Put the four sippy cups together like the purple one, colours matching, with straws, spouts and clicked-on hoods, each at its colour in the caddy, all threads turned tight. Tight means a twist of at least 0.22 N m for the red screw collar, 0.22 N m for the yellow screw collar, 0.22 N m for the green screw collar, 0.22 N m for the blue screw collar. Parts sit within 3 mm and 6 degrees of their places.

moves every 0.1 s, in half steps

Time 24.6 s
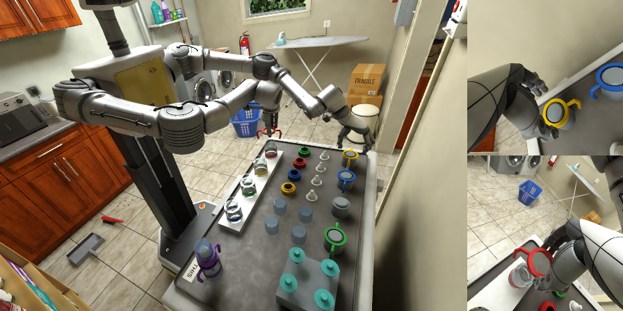C537 R519623450500600501517499599052t513516634i525585635m506584635r489578631e458559361 L599643426500600500412500547072t511493634i525405636m506404635r489404631e522570506

Rt500511499
Rt500511499
Rt500512499
R496506500t500512499e505498508 L496500500
R497530501498498499500t500511499e501514510 L496512500
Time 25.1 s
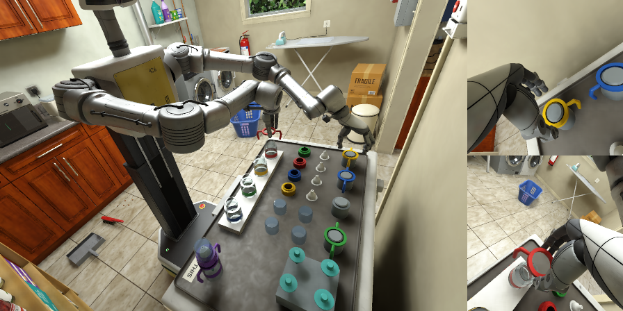C537 R519624450500600500517500599052t513516634i525585635m506584635r489578631e458559361 L599644426500600500412500547072t511493634i525405636m506404635r489404631e522570506

R500552500499496497500t500511499m500496499e500534514 L496524500
R498558499499498497500t500511499 L496528500
R499552497t500511498 L494526499t500498500i500502500m500502500r500503500
R496540500t500512498 L494516499t501495500i500505500m500506500r500506500
